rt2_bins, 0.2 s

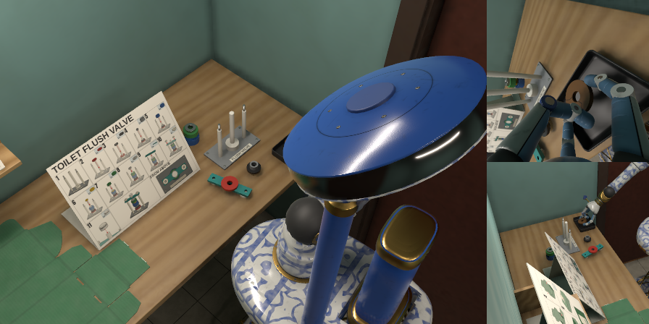R 361 -417 56, 75 -10 -65, -64 8 -76, 54, tips 0 28 102, 33 19 147, -33 20 147. Base. Camera -244 680 1472, 37 -50 -78, -80 -59 0

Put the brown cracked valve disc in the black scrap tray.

0 128 127 117 128 128 128 185 128 128 128 128 128 128 128 128 128 128 128 128
